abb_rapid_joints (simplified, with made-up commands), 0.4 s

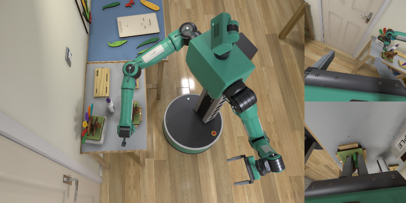R joints 74 6 -98 58 -101 99 -5, 632 -68 103, -22 -37 -90, 87 -50 0, 15. L joints -15 30 76 132 -84 98 -13, 319 522 402, 82 -35 -45, -29 -94 20, 110. Torso joints 790. Base. Camera 776 442 1734, -22 -33 -92, -85 53 1
T_ROB_R: MoveAbsJ [74.4,5.8,-98.4,58.4,-100.6,98.8,-5.3], v10, fine, tool0;
T_ROB_R: g_MoveTo 15.4;
T_ROB_L: MoveAbsJ [-15.3,30.4,75.9,132.1,-83.7,97.9,-12.8], v10, fine, tool0;
T_ROB_L: g_MoveTo 110.0;
Set_torso [790.1];
Set_base [0.0,0.0,0.0];

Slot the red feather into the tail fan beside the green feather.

T_ROB_R: MoveAbsJ [77.4,9.5,-96.3,65.4,-99.2,100.1,-2.7], v150, fine, tool0;
T_ROB_L: MoveAbsJ [-15.3,30.4,75.9,132.3,-83.7,97.9,-12.7], v10, fine, tool0;
